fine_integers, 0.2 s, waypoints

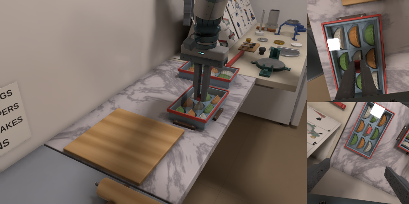R 610 -409 225, 0 0 -100, 0 100 0, 128. L 537 -125 50, 0 -2 -100, 94 -34 0, 11. Camera 533 654 473, 17 -85 -50, -98 -19 0
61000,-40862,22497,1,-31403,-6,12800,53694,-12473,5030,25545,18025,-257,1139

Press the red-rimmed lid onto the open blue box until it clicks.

61153,-40921,22430,-1,-31405,5,12800,53672,-12507,4991,25638,17922,-264,3041
